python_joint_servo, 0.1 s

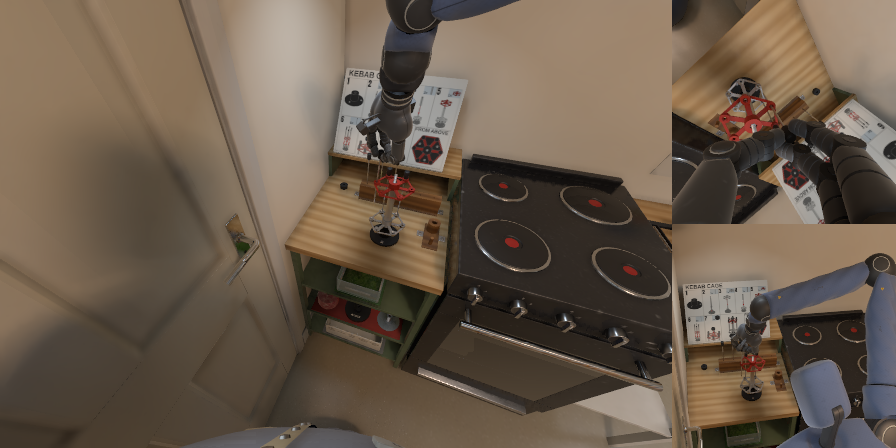R joints 130 23 -115 118 -66 3 149, 744 -27 310, 43 2 -90, 74 56 37, 0, tips 0 -10 175, 15 15 178, -15 -1 173. Torso joints 657. Base. Camera 137 8 654, 69 10 -71, 15 -99 0
arm.servo_j([2.271, 0.405, -2.010, 2.068, -1.146, 0.047, 2.592])
arm.gripper.move(0.000)
arm.move_thumb(0.000, -0.010, 0.175)
arm.move_index(0.015, 0.015, 0.178)
arm.move_middle(-0.015, -0.001, 0.173)
torso.move(0.657)
base.move(0.000, 0.000, 0.000)

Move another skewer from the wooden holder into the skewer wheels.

arm.servo_j([2.243, 0.400, -2.026, 2.082, -1.132, 0.003, 2.606])
arm.move_thumb(0.000, 0.015, 0.161)
arm.move_index(0.015, -0.017, 0.161)
arm.move_middle(-0.015, -0.014, 0.167)
